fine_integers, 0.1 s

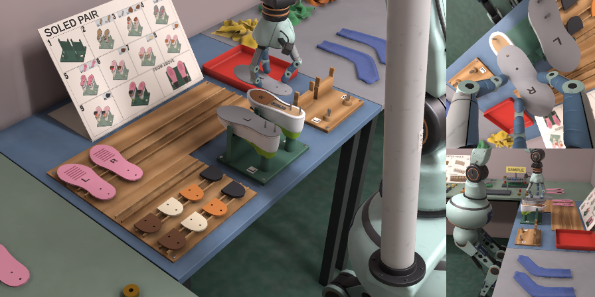R 372 -83 185, 1 1 -100, 90 44 1, 55, tips 0 -33 145, 35 20 147, -31 14 146. Base. Camera -300 861 849, 52 -60 -61, -75 -66 1
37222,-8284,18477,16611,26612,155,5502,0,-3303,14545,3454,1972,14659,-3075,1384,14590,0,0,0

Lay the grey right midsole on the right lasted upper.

35918,-9353,16677,16632,26630,40,4061,0,-3110,14491,2535,1485,14505,-2471,1396,14478,9,1,0
